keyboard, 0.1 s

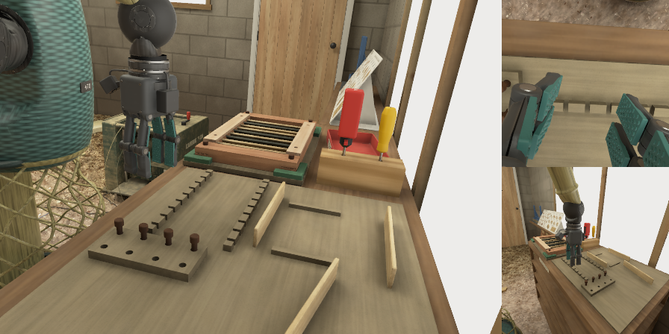R -159 234 599, 0 100 0, 48 0 88, 55. Base. Camera 344, 3 36 93, 100 -7 0

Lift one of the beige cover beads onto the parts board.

> d6 r1 w26 e4
